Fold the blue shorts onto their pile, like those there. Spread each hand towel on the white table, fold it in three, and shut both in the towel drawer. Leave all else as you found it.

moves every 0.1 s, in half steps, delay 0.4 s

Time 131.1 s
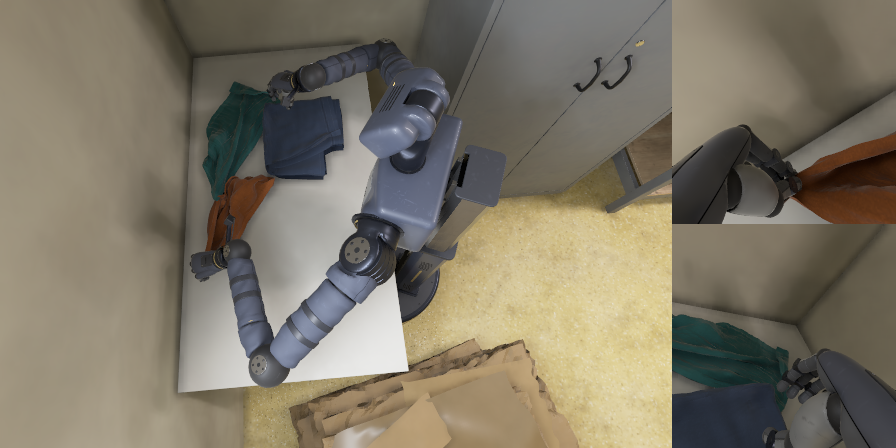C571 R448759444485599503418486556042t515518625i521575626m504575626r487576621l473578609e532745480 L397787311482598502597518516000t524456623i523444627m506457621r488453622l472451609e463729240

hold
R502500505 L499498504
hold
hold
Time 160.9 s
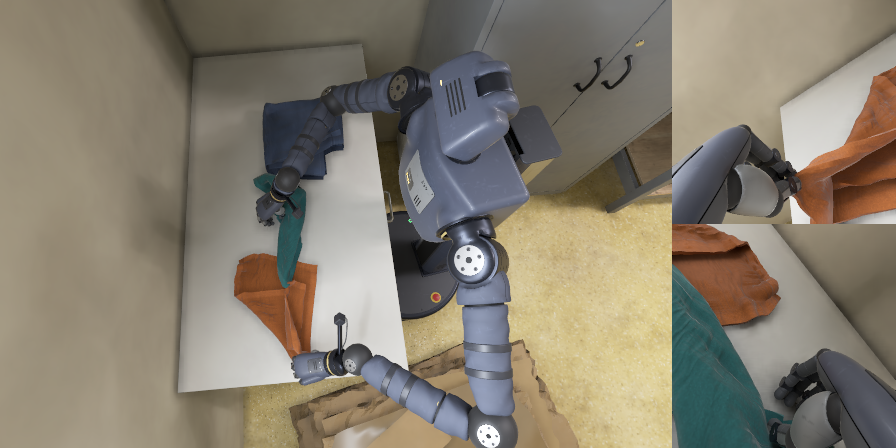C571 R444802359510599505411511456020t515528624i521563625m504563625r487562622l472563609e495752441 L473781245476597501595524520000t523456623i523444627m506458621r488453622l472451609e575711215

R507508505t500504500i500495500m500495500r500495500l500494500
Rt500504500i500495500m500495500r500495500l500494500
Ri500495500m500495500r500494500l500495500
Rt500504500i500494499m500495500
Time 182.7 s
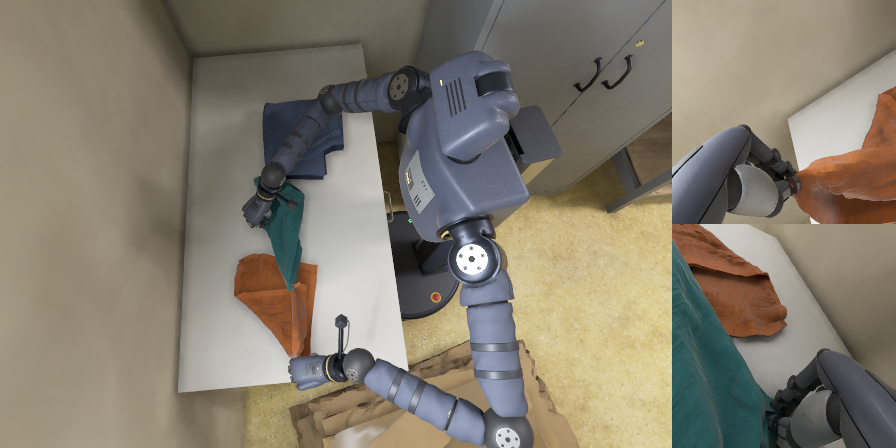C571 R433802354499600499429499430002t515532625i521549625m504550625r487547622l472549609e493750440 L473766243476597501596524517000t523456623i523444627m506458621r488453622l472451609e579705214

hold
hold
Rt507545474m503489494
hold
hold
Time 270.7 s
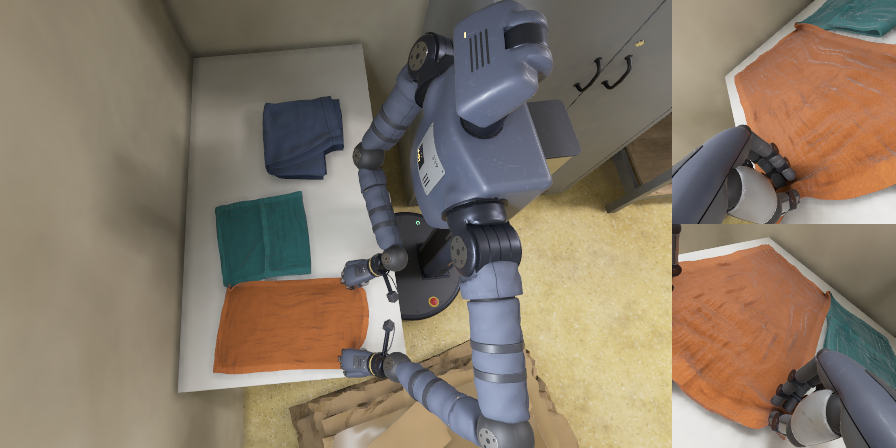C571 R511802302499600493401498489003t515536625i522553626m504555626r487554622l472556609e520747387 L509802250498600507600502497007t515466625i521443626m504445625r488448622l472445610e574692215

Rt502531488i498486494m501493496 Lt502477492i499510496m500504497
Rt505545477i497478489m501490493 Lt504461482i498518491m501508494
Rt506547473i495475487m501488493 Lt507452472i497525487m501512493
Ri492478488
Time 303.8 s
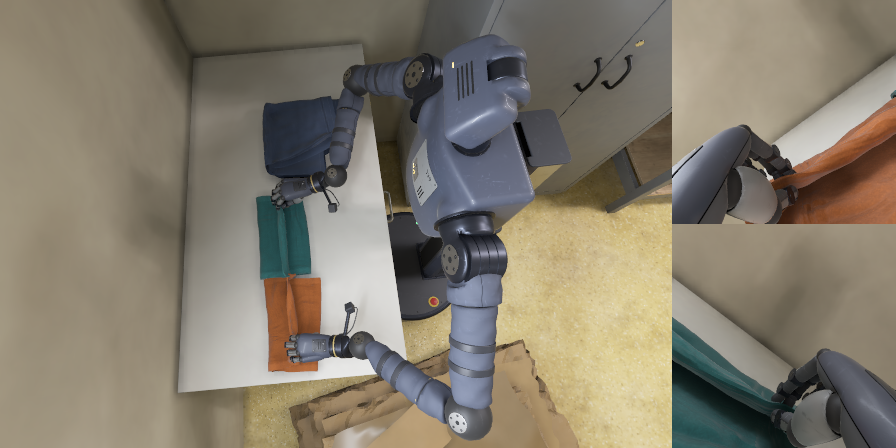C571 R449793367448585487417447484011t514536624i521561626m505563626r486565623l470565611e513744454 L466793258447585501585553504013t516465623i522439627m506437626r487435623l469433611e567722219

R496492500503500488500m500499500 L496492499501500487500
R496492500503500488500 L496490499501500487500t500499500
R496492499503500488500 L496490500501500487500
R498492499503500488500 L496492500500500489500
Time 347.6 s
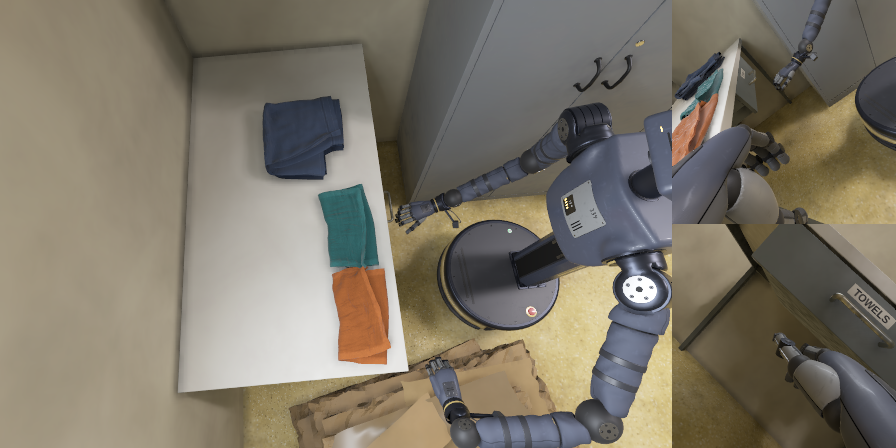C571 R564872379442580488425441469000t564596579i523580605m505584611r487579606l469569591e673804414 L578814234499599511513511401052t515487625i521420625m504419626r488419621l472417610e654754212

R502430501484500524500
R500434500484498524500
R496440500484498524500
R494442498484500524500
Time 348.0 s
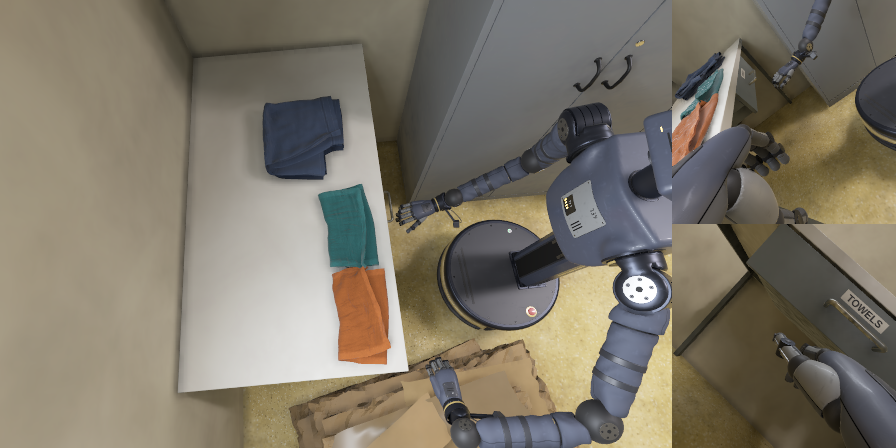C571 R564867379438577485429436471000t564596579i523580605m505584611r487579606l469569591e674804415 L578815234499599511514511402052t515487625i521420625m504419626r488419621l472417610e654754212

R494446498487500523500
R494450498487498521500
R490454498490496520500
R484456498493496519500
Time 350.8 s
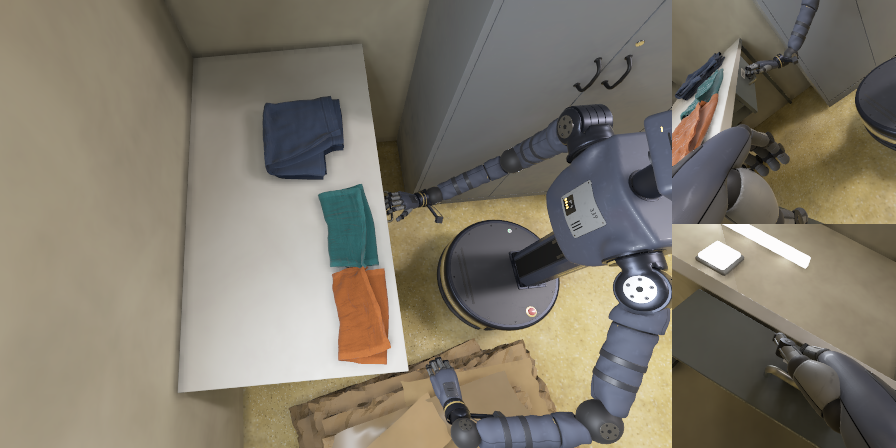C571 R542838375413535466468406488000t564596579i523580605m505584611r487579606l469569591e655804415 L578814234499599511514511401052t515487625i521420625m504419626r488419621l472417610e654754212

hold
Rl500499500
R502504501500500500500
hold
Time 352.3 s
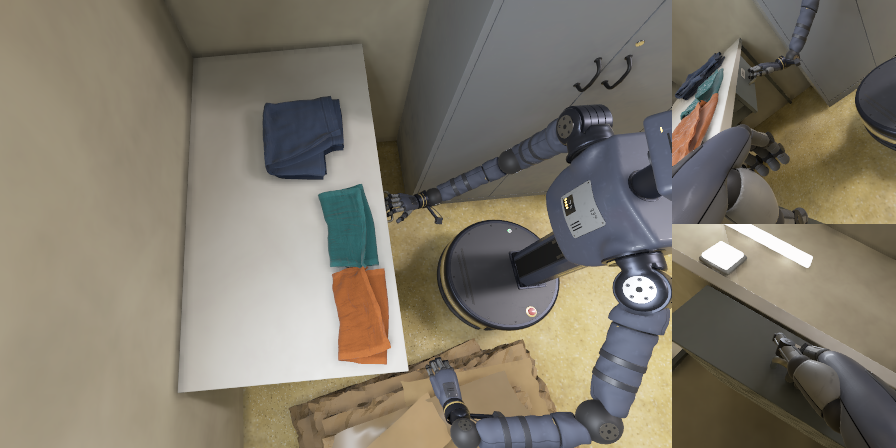C571 R543841375413535465467406487000t564596579i523580605m505584611r487579606l468569591e654803414 L578815234499599511514511402052t515487625i521420625m504419626r488419621l472417610e654754212

R540504507
R545506507l501497499 L502498501
R545506505
R547504506
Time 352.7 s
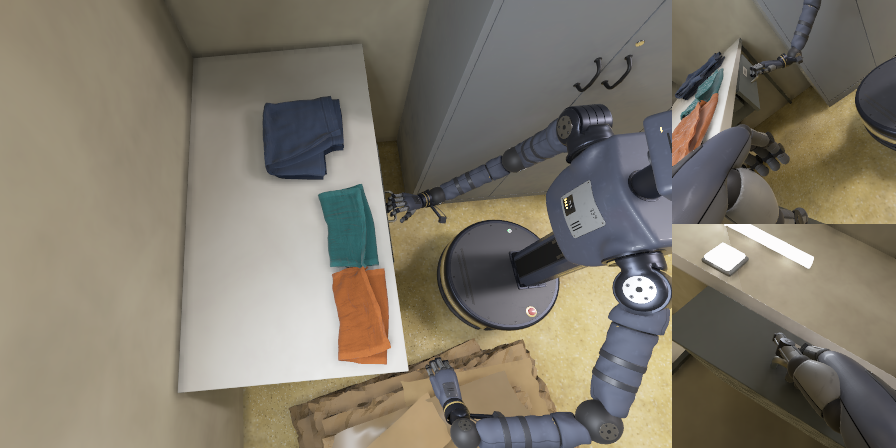C571 R547841375414536464467407486000t564596579i523581605m505584611r487579606l467569591e658804416 L578815234499599511514511402052t515487625i521420625m504419626r488419621l472417610e654754212

R547504506l502496499
R535504505
hold
R513506501
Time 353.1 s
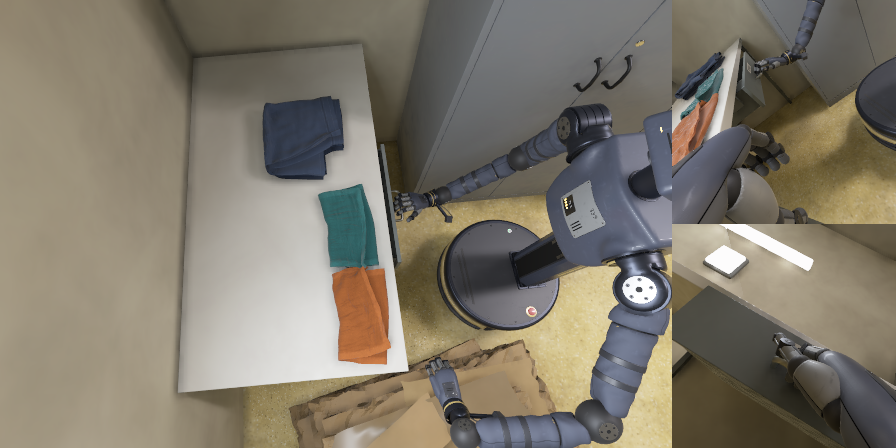C571 R553841376414536464467407486000t564596579i523581605m505584611r487579606l468569591e664804417 L578815234499599511514511402052t515487625i521420625m504419626r488419621l472417610e654754212

Ri499500499
R516506502l500497499
R539506505
R562506505
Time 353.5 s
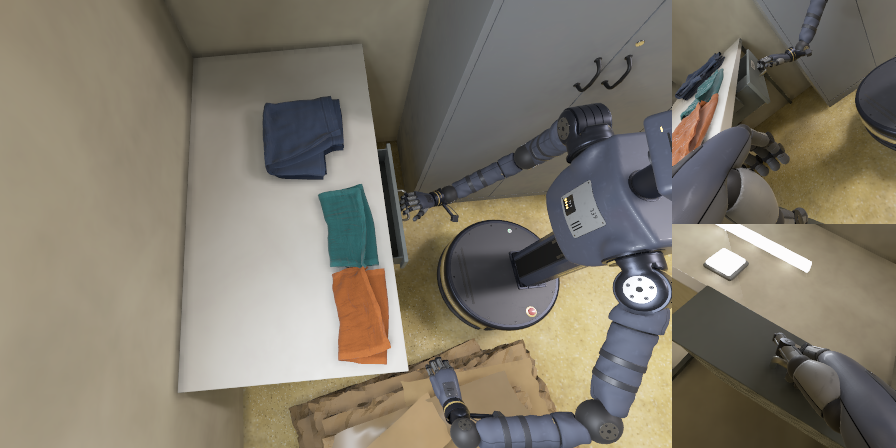C571 R558841377414536464467407486000t564596579i523580605m505584611r487579606l469569591e668803419 L578814234499599511514511401052t515487625i521420625m504419626r488419621l472417610e654754212

R574506508i501500500
R576504509
R572504507i501499501
R568506508
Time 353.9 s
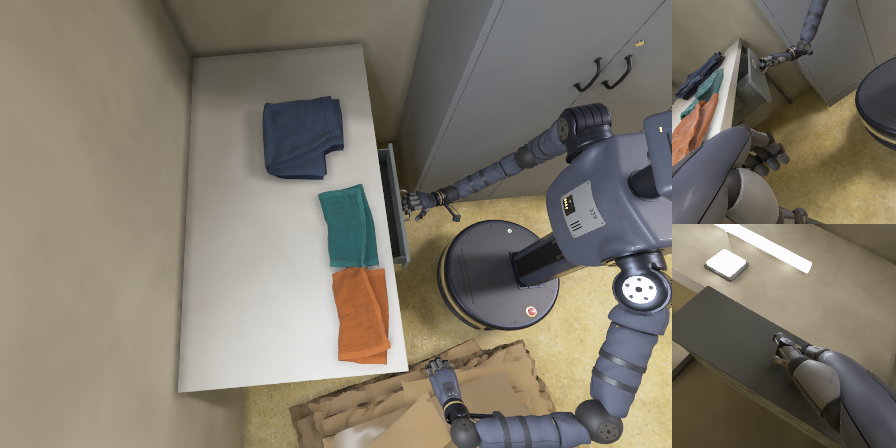C571 R561841377414536464467407486000t564596579i522581604m505584611r487579606l468569591e670803419 L578815234499599511514511402052t515487625i521420625m504419626r488419621l472417610e654754212

R564506508
R564504508l501497498
R562504507
R558506506
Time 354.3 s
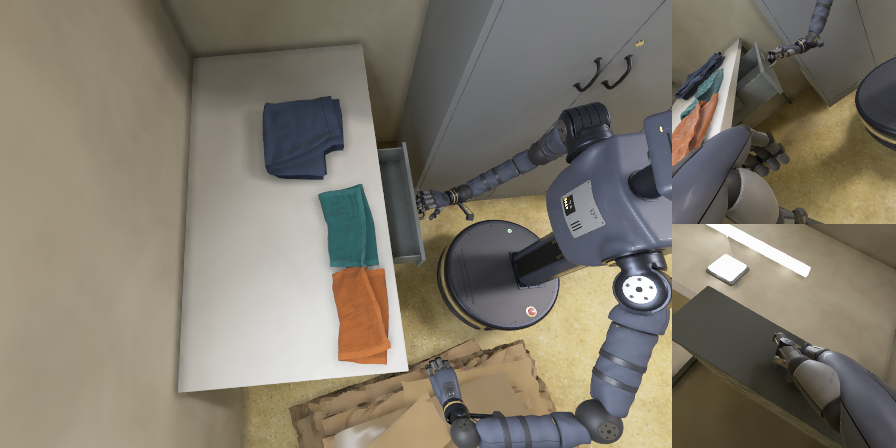C571 R574841378414536464467407486000t564596579i523581605m505584611r487579606l468569591e681801421 L578815234499599511514511402052t515487625i521420625m504419626r488419621l472417610e654754212

R554504506l501497499
R552504505i500500499
R549504507
R545504505
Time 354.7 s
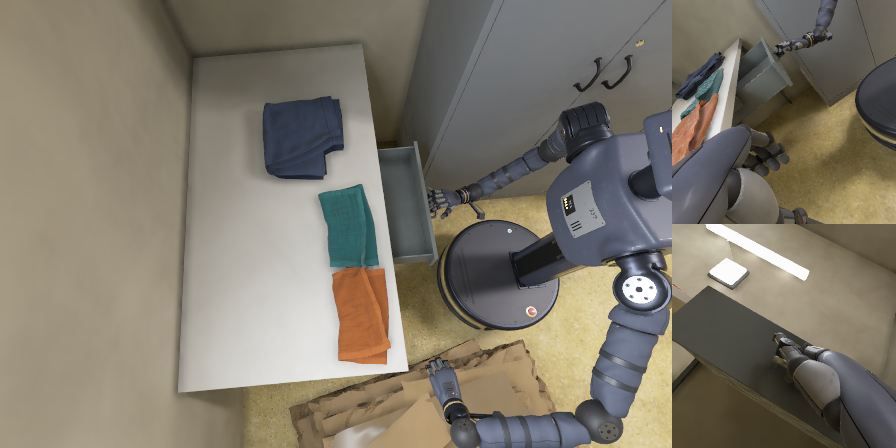C571 R585841379414536464467407486000t564596579i523580605m505584611r487579606l468569590e689798423 L578815234499599511514511402052t515487625i521420625m504419626r488419621l472417610e654754212

R543504504l501497500
R542504504
R539504505
R537504504
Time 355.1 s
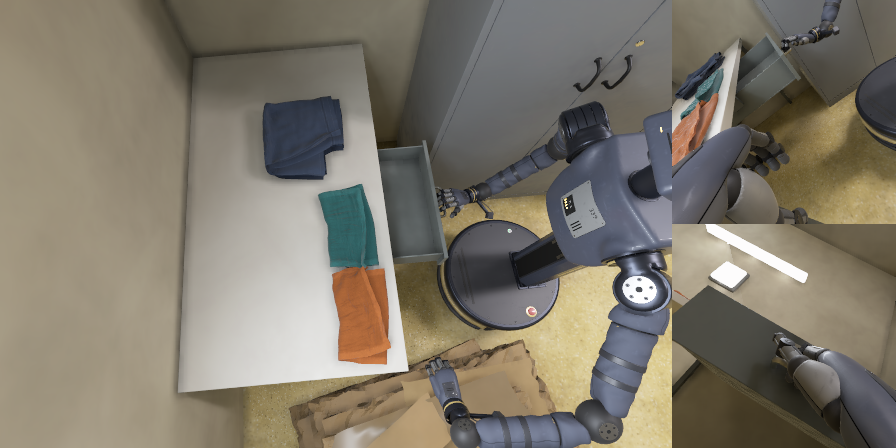C571 R593841380414536464467407486000t564596579i523580605m505584611r487579606l468569590e695796424 L578815234499599511514511402052t515487625i521420625m504419626r488419621l472417610e654754212

R535504503l501496499
R533504502
R531504504
R529504503
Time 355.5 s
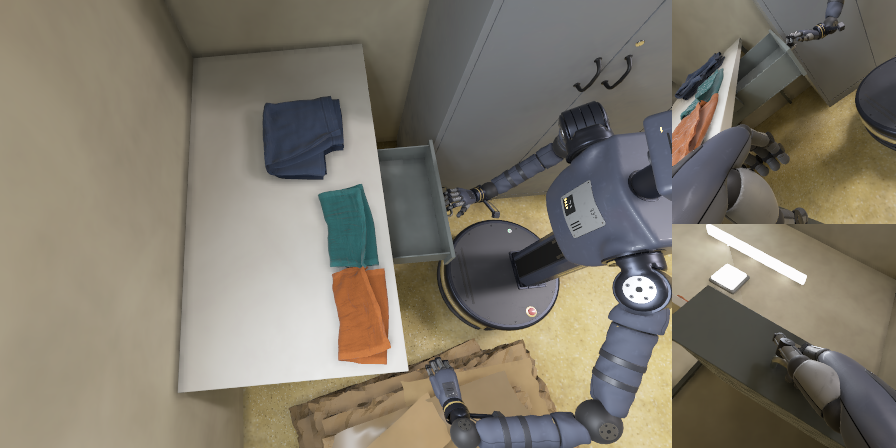C571 R599841380414536465467407486000t564596579i523580605m505584611r487579606l468569591e699794424 L578815234499599511514511402052t515487625i521420625m504419626r488419621l472417610e654754212

Ri499500500
hold
hold
R519504501l500496499
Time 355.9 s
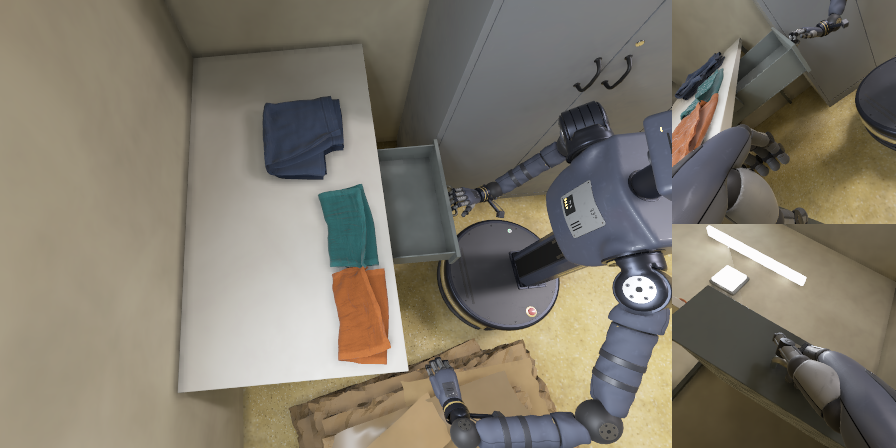C571 R603841381414536465467407486000t564596579i523580605m505584611r487579606l468569591e702792425 L578815234499599511514511402052t515487625i521420625m504419626r488419621l472417610e654754212

R525504503
R529504503i501500500
R529504503
R527504502
R526504504l501496499
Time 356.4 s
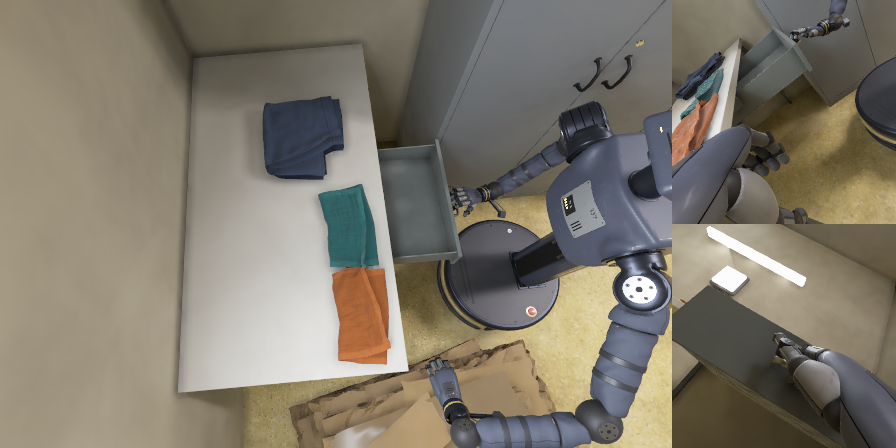C571 R604841381414536465467407486000t564596579i522580605m505584611r487579606l468569591e703792425 L578815234499599511514511402052t515487625i521420625m504419626r488419621l472417610e654754212

R528504505
R529504503
R527504502
R527504502
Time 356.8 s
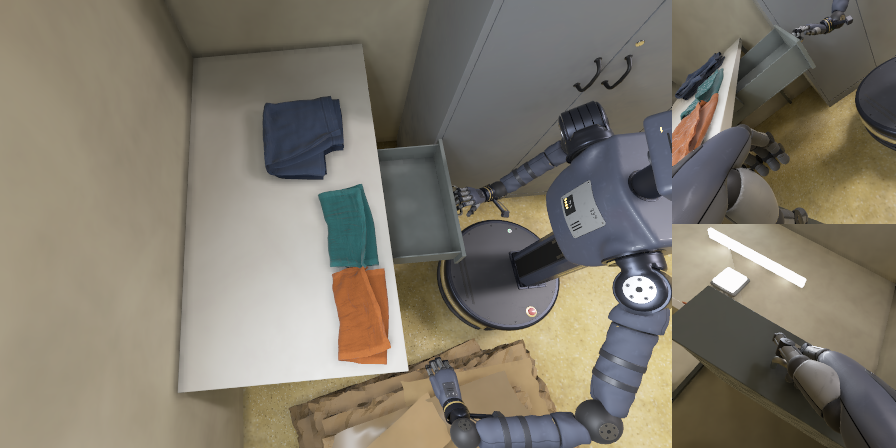C571 R608841381414536465467407486000t564596579i523580605m505584611r487579606l468569591e705790425 L578815234499599511514511402052t515487625i521420625m504419626r488419621l472417610e654754212

R529506503
R527504502l501497499
R521504502i500500501
hold
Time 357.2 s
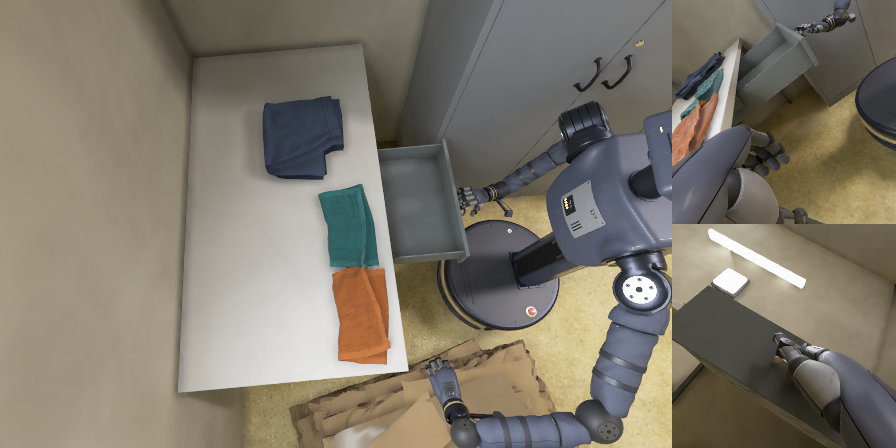C571 R611841381414536465467407486000t564596579i523580605m505584611r487579606l468568591e707789425 L578815234499599511514511402052t515487625i521420625m504419626r488419621l472417610e654754212

hold
R506502500
R502498501i500500499l502496499
R502492501
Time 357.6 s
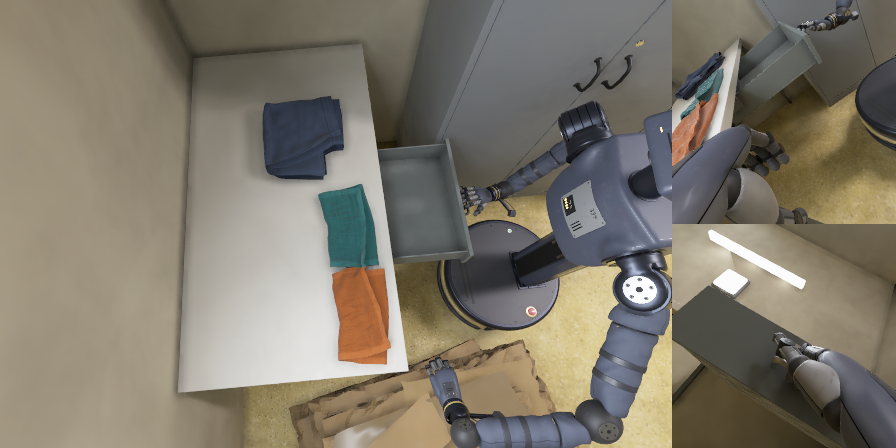C571 R614841382414536465467407486000t564596579i523581605m505584611r487579606l468569591e709788426 L578814234499599511514511402052t515487625i521420625m504419626r488419621l472417610e654754212

R502484501l501498500
R503476499
R502470501l500501500
R504468501l499501500
R508466501l499501500
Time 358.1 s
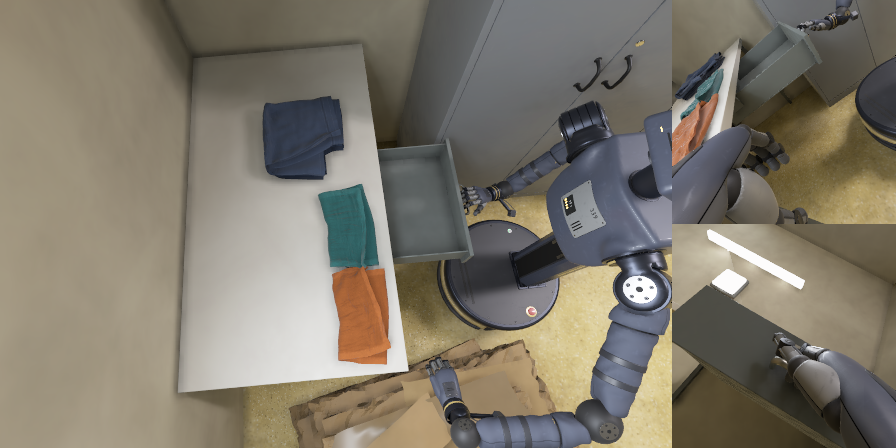C571 R614840382413536465467407487000t564596579i523581605m505584611r487579606l469566590e709788426 L578814234499599511514511401052t515487625i521420625m504419626r488419621l472417610e654754212

R510468502l499502500
R514470501
R518472503
R520474504
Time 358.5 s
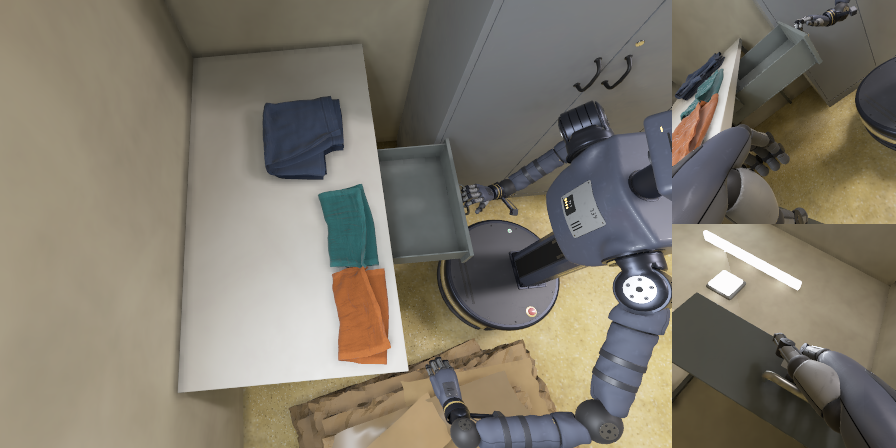C571 R614835382413535465467406487000t564596579i523581605m505584611r487579606l469566591e712785427 L578814234499599511514511401052t515487625i521420625m504419626r488419621l472417610e654754212

R514484501
hold
R500500500
hold
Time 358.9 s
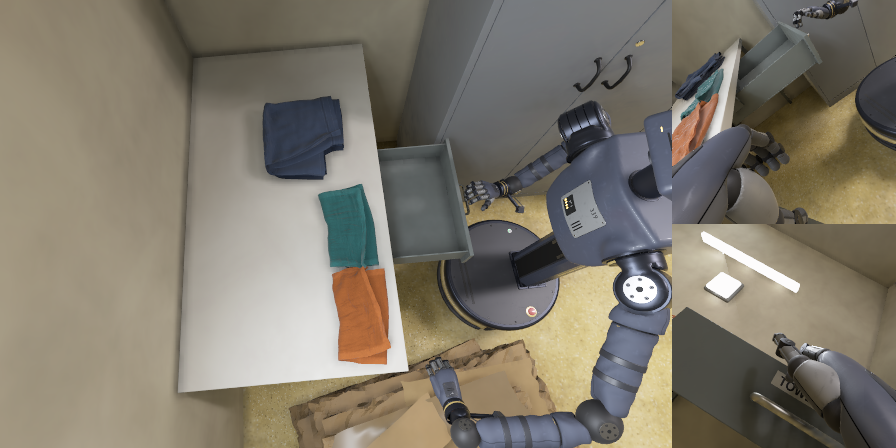C571 R617828382413535466468406488000t564596579i523581605m505584611r487579606l468568591e716781428 L578814234499599511514511401052t515487625i521420625m504419626r488419621l472417610e654754212

hold
R500494500e495494507 L500494500e500494500
R500482500e495482507 L500482500e500482500
R500468500e497468501 L500468500e500468500
R502458501e501458498 L500458500e500458500
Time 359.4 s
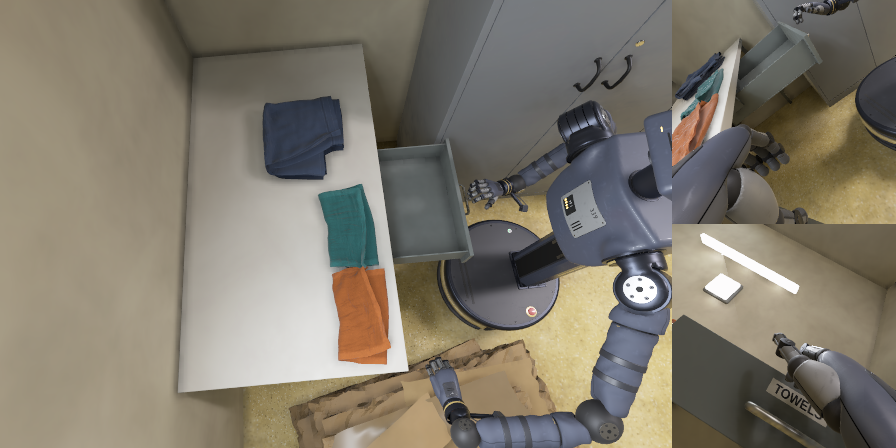C571 R619826382413535466468406488000t564596579i523581605m505584611r487579606l468568591e718779429 L578814234499599511514511402052t515487625i521420625m504419626r488419621l472417610e654754212

R502450501e502452501 L502450501e501454498
R500446500e504450501 L500444500e503452497
R500450500e502454501 L500450500e501454498
R500456500e500458500 L500456500e500456500
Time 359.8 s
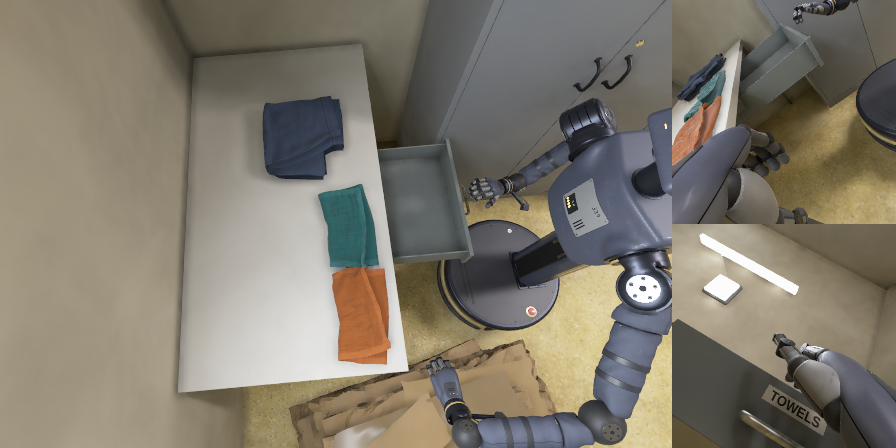C571 R619822382413534466468406488000t564596579i523581605m505584611r487579606l468568591e718775430 L578810234499599511514511402052t515487625i521420625m504419626r488419621l472417610e654751212

R500458500e498460499 L500460500e500458500
R500458500e498460499 L500458500e500458500
R500458500e498460499 L500458500e500460500
R500460500e498460499 L500460500e500460500
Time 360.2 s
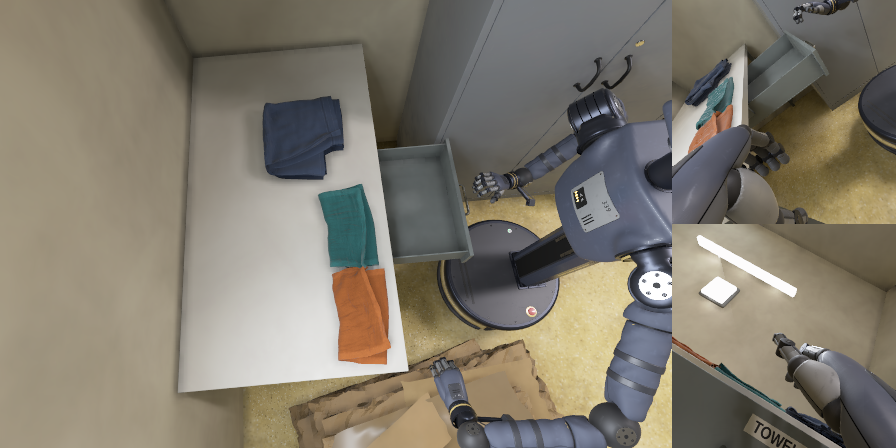C571 R619811382413535466468406488000t564596579i523581605m505584611r487579606l468568591e718765430 L578799234499599511514511401052t515487625i521420625m504419626r488419621l472417610e654740212

R500460500e498460499 L500462500e500460500
R500460500e498460499 L499460502e500458500
R500458500e500458500 L499458502e500458500
R500460500e498460499 L500458500e500458500
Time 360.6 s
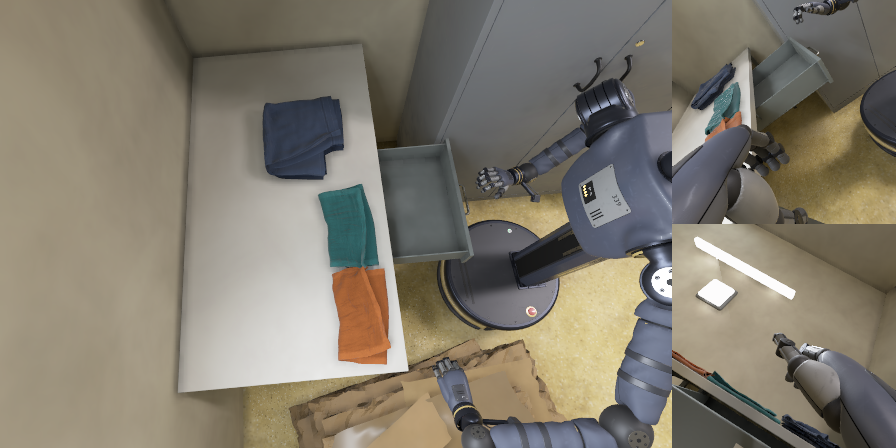C571 R619802382413534466468406488000t564596579i523581605m505584611r487579606l468568591e718755430 L578790234499599511514511401052t515487625i521420625m504419626r488419621l472417610e654731212

R499462502e498460499 L500460500e500460500
R500468500e497464497 L500468500e499462502
R500478500e495474496 L500480500e499472502
hold
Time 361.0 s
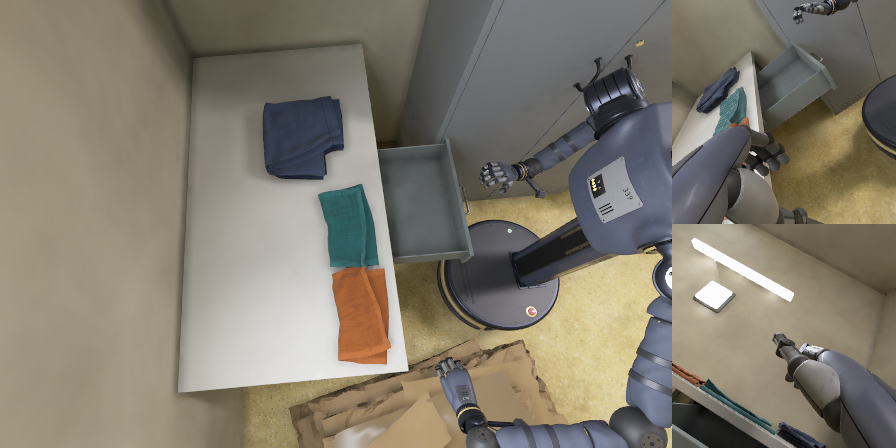C571 R619793382413535466468406488000t564596579i523581605m505584611r487579606l468568591e718746430 L578781234499599511514511402052t515487625i521420625m504419626r488419621l472417610e654722212

hold
hold
hold
hold
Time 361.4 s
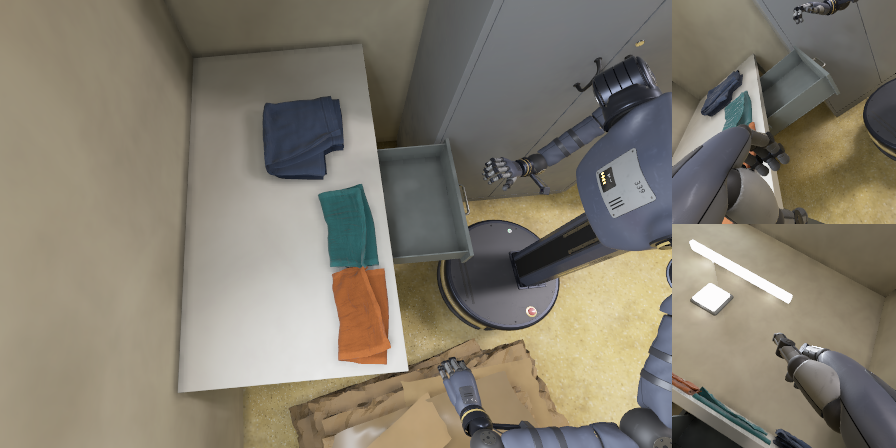C571 R619786382413534466468406488000t564596579i523581605m505584611r487579606l468568591e718739429 L578775234499599511514511401052t515487625i521420625m504419626r488419621l472417610e654715212

Rt500499500
Rt509489507i499503508m500501502
Rt511461525i499511517m500506506r500502504l500503504
Rt494430540i498520518m500511510r501514512l502512512
Rt455411538i499519511m499518512r501523515l502528513
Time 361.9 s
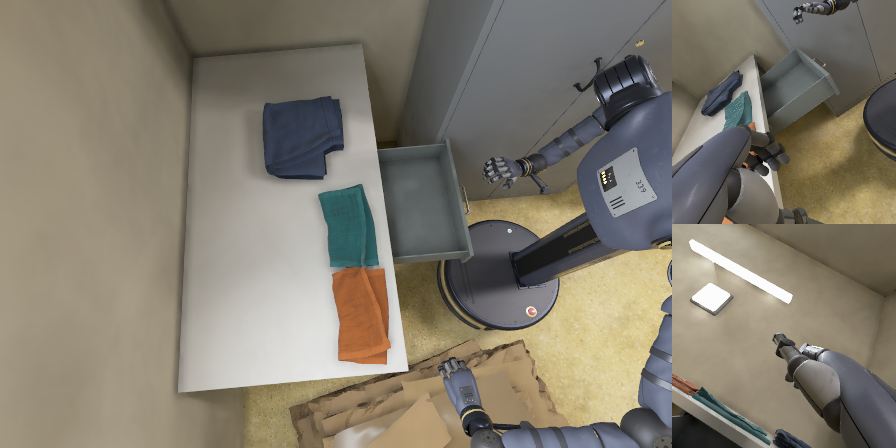C571 R619786382413534466468406488000t564596579i523581605m505584611r487579606l468568591e718739429 L578775234499599511514511402052t515487625i521420625m504419626r488419621l472417610e654714212

Rt447429521i499509504m499512507r501523510l503532506
Rt457457505i499503500r500512504l502523499
Rt481480497i500502500m500504501r500505501l502508498
Rt492491498r500502500l501501500
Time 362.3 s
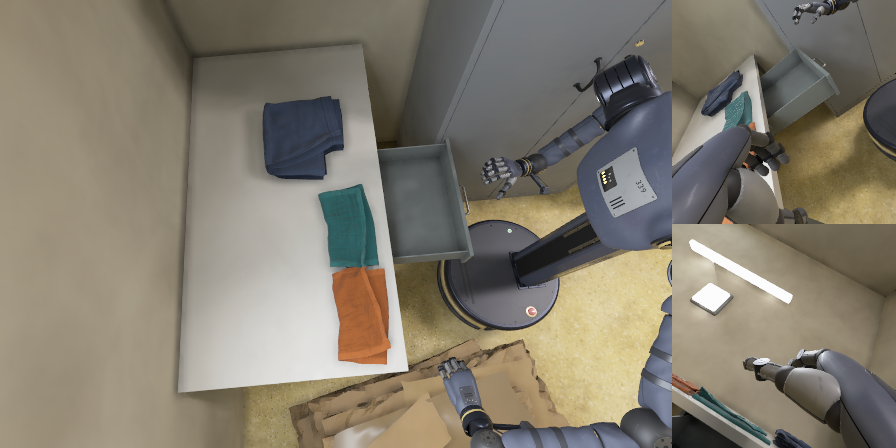C571 R619786382413534466468406488032t571548611i522598623m505593619r487587615l469577600e718739429 L578775234499599511514511402052t515487625i521420625m504419626r488419621l472417610e654714212

Rt494496499r500502500l501500500
hold
R497498497499498502500
R492492493500494506500
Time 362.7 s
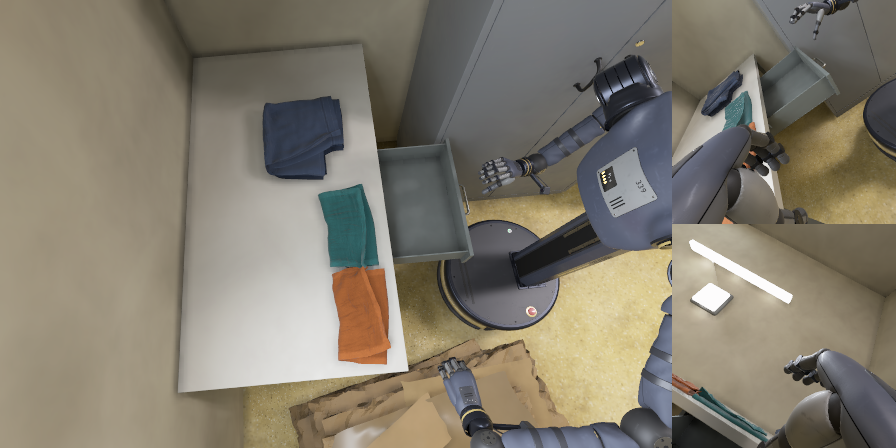C571 R619786382413534466468406488096t520490624i521605624m504604625r487605622l471604602e718739429 L578775234499599511514511402052t515487625i521420625m504419626r488419621l472417610e654714212

R486486486498488510500e486514499
R480480479499484514500e481520494
R475476471499478519500e472526495
R473472464497470523500e460532497
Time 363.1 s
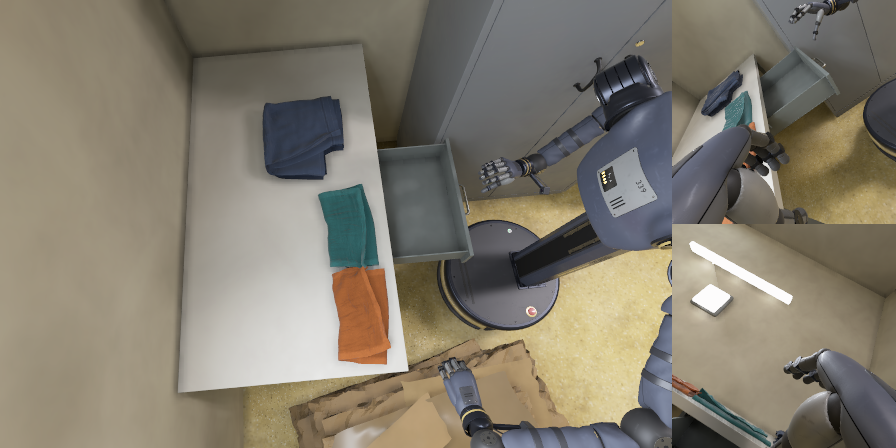C571 R618786382413533465469406488096t515487623i521604625m504606625r487607622l472603603e717739430 L578775234499599511514511402052t515487625i521420625m504419626r488419621l472417610e654714212

R471470459499464523500e452536496
R471472454503458525500e445538498
R473476453508454524500e437538497
R476484452513448522500e429538495
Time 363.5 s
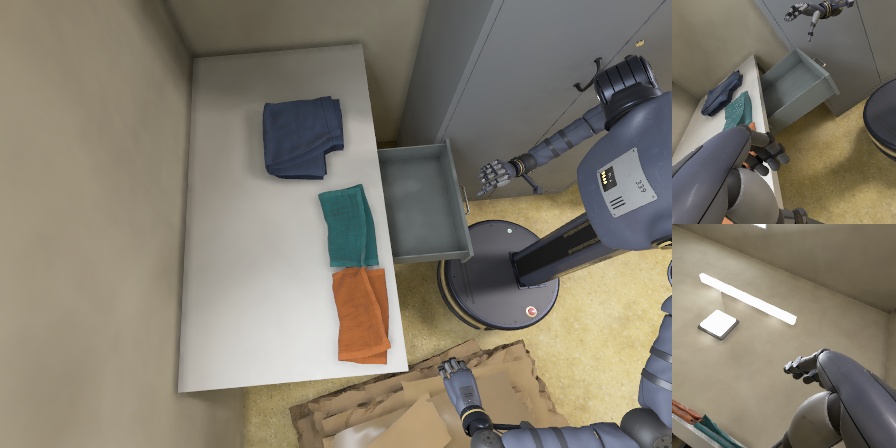C571 R614781376415523452483403485096t515488623i521604625m504606625r487607622l472603603e713743429 L578774234499599511514511401052t515487625i521420625m504419626r488419621l472417610e654714212

R475494456519446518500e422536497
R471504460525446514500e415534497
R468512468532446511500e410528494
R463522479541448505500e406522493
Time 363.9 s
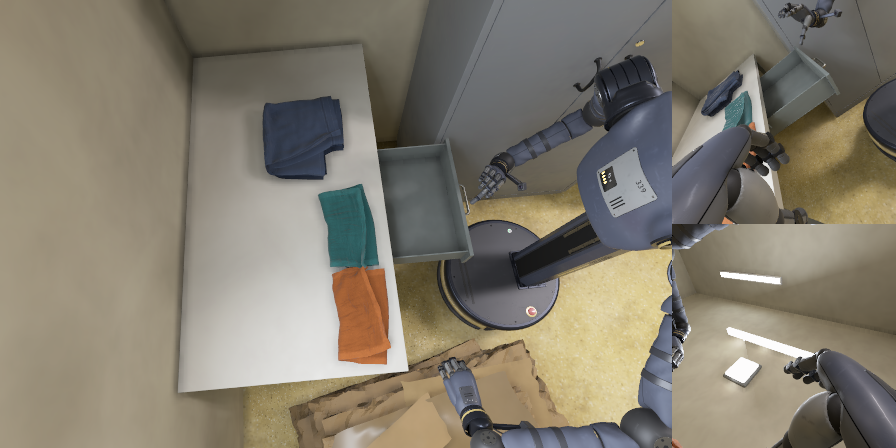C571 R609775365432511428506402480096t515488623i521604625m504606625r487607622l472603603e701751428 L578774234499599511514511401052t515487625i521420625m504419626r488419621l472417610e654714212

R455530493548454499500e405516495
R446534507553462495500e405512495
R436532520559470493500e405504495
R429528532562478490500e408498494
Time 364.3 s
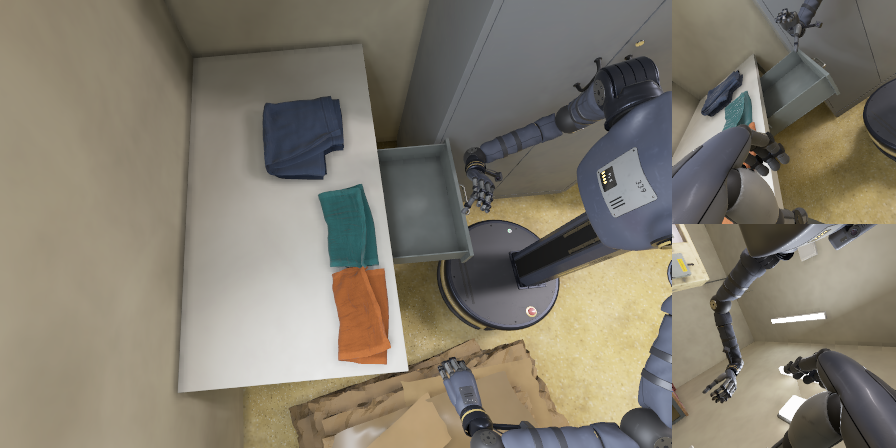C571 R604777356464522410527409467096t515488623i521604625m504606625r487607622l472603603e683758427 L578774234499599511514511401052t515487625i521420625m504419626r488419621l472417610e654714212

R426520541561488488500e412492495
R423514549560498485500e418488495
R423506553557504486500e424484496
R425496554555510487500e431482494
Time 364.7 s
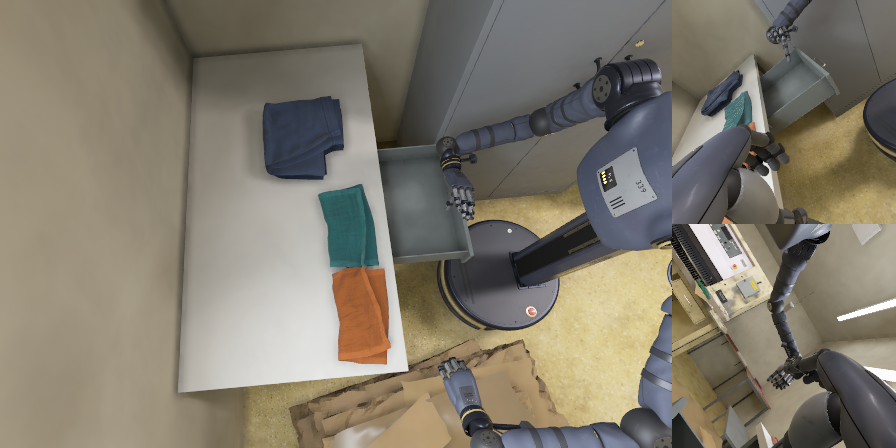C571 R592785359489558420536427442096t515488623i521604625m504606625r487607622l472603603e663761426 L578774234499599511514511401052t515487625i521420625m504419626r488419621l472417610e654714212

R431488554547514489500e439482495
R440486549540516490500e448482496
R451484543533516492500e458484498
R460484536528514494500e467486498
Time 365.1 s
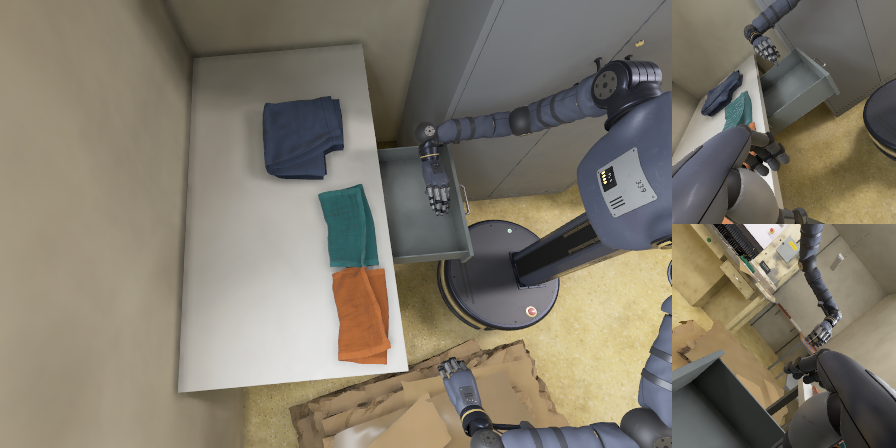C571 R576789371498587451530454416096t515488623i521604625m504606625r487607622l472603603e645759425 L578774234499599511514511401052t515487625i521420625m504419626r488419621l472417610e654714212

R470486527520512497500e475488499
R482490519512508498500e486492499
R492494510506504500500
hold
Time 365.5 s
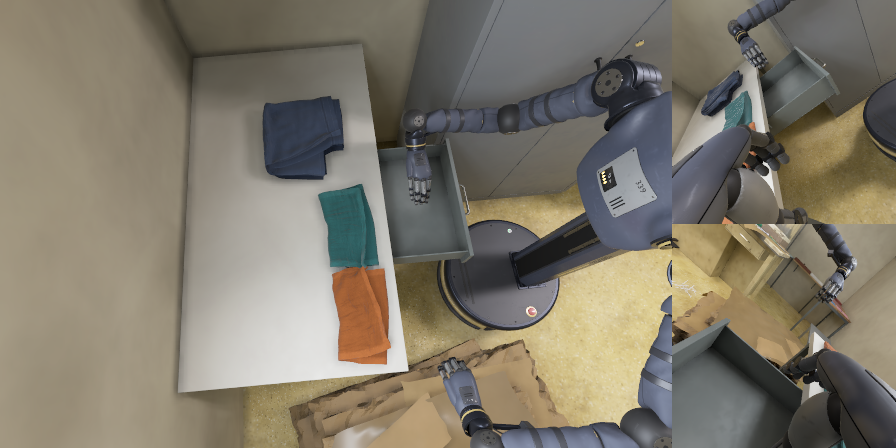C571 R564786382501598478517478404096t515488623i521604625m504606625r487607622l472603603e633755424 L578775234499599511514511401052t515487625i521420625m504419626r488419621l472417610e654714212

R500500500500500500500
hold
hold
hold
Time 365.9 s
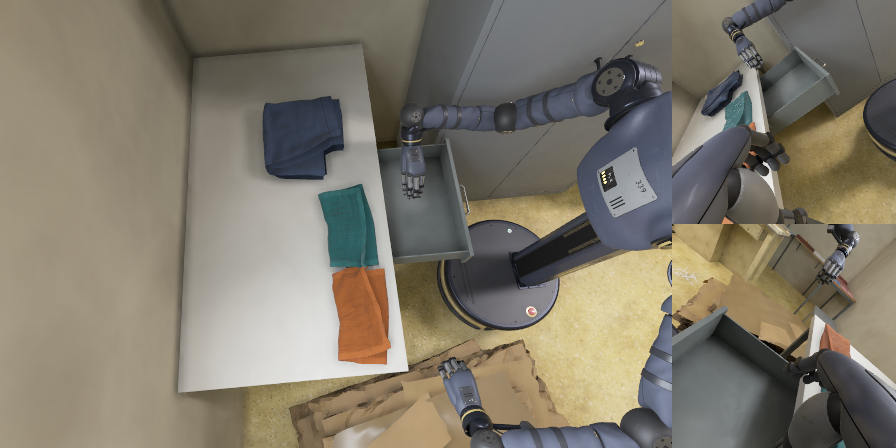C571 R560784386501599486511486402096t515488623i521604625m504606625r487607622l472603603e629753424 L578774234499599511514511401052t515487625i521420625m504419626r488419621l472417610e654714212

B501500500
B502500500
B504500500
L500500500 B505500500
B506500500
